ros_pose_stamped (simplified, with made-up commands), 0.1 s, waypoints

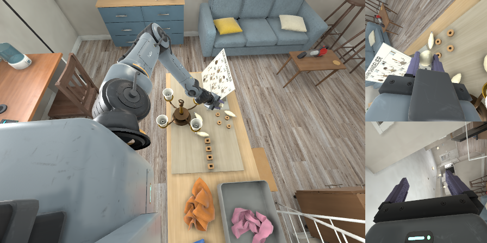R 579 -396 1560, 98 -5 18, 18 24 -95, 94. L 457 544 1038, 70 14 -70, -52 -57 -63, 33. Base. Head 85 63. Camera 165 62 1801, 4 44 -89, 100 -9 0
right_pose: {position: {x: 0.5792, y: -0.3956, z: 1.5599}, orientation: {x: -0.379, y: 0.518, z: -0.486, w: 0.594}}
right_gripper: {position: 0.0940}
left_pose: {position: {x: 0.4568, y: 0.5436, z: 1.0380}, orientation: {x: -0.831, y: 0.400, z: -0.310, w: 0.231}}
left_gripper: {position: 0.0334}
base: {forward: 0.0000, left: 0.0000, turn_left: 0.000}
head: {pan: 1.483, tilt: 1.108}

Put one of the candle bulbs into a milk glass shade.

right_pose: {position: {x: 0.5794, y: -0.3956, z: 1.5607}, orientation: {x: -0.379, y: 0.518, z: -0.486, w: 0.593}}
left_pose: {position: {x: 0.4182, y: 0.5886, z: 1.0516}, orientation: {x: -0.898, y: 0.176, z: -0.385, w: 0.120}}
left_gripper: {position: 0.0285}
base: {forward: -0.0001, left: 0.0003, turn_left: 0.000}
head: {pan: 1.481, tilt: 1.108}
